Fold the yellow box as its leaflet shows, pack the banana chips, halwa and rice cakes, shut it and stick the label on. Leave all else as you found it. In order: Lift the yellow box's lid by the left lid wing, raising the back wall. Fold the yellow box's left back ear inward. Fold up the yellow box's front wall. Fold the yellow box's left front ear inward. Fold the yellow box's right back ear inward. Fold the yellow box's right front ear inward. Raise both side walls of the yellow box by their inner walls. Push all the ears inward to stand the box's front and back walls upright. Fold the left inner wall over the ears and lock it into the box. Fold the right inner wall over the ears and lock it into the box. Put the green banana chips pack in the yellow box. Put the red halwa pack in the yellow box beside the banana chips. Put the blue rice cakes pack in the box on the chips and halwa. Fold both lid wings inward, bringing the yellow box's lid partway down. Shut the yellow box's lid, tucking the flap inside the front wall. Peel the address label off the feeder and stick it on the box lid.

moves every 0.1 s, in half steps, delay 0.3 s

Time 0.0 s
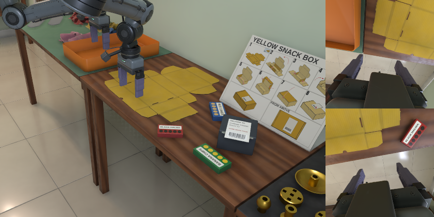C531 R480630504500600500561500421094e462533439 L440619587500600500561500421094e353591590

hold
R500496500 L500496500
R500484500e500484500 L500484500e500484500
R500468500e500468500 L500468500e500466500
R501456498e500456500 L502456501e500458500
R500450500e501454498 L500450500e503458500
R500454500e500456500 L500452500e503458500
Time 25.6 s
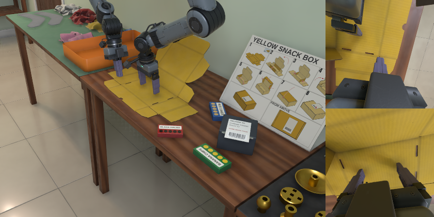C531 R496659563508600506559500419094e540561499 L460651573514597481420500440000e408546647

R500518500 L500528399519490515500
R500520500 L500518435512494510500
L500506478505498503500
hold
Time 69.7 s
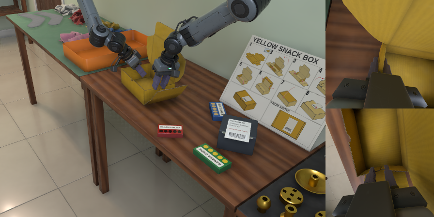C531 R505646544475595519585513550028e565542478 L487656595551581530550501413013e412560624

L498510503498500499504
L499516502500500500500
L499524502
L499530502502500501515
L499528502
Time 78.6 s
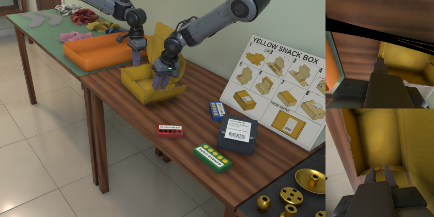C531 R505646544474595519585513550028e565542478 L479643591500600501550501414000e398557612

hold
hold
L500510500
L500492500500500500536
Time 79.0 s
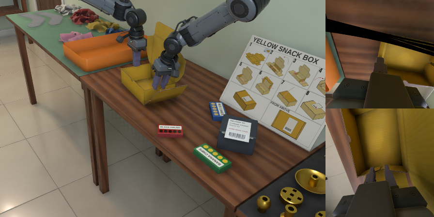C531 R504646544475595519585513550028e565542478 L479643591500600500550501413000e398557612

L500490500
L499492502
hold
hold
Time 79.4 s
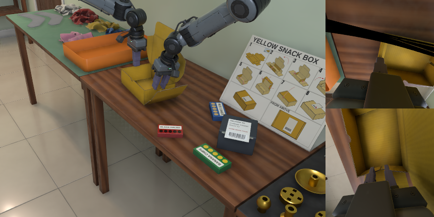C531 R505646544474595519585513550028e565542478 L479643590499600500550501414000e398558612

hold
hold
hold
L503502499501500498500
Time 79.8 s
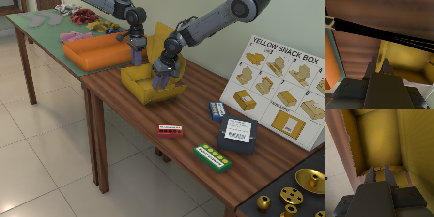C531 R505646544474595519585513551028e565542478 L479642591500600501550501413030e397557612

L507508497506500487500
L507514500513500477500e525478610
L503518507516500472500e535478600
L504520505516500472500e538488566
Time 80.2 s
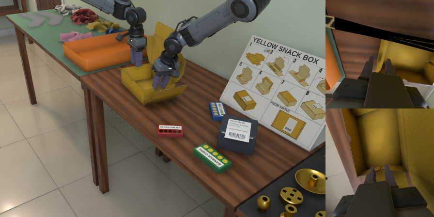C531 R505646544474595519585513550028e565542478 L479642591500600501550501413036e397557612

L512526510519500467500e546502535
L523534515522500459500e547516502
L527540518525500459494e537526474
L523544515523498462500e527530456
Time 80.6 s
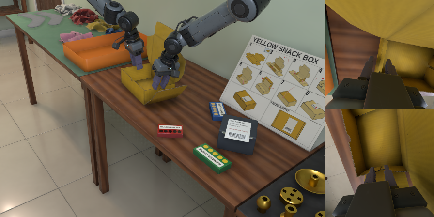C531 R505646544474595519585513550028e565542478 L481646591519597512550500413036e405553632

L515536510514498471478
L504520505504500486500
L499508504499500497473
L497506505
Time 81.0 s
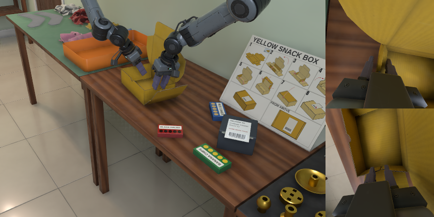C531 R505646544474595519585513550028e565542478 L486655595548583528550500414034e413559627

hold
hold
hold
hold
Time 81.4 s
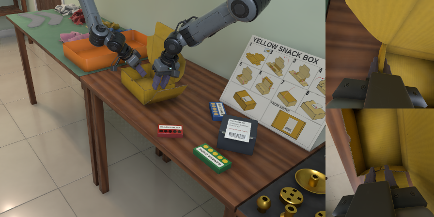C531 R505646544474595519585513550028e565542478 L487656595552581529550499413013e413559627

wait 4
L499512502500500500504
L499520502
L499526502502500501500
L499532502502500501515
L499530502
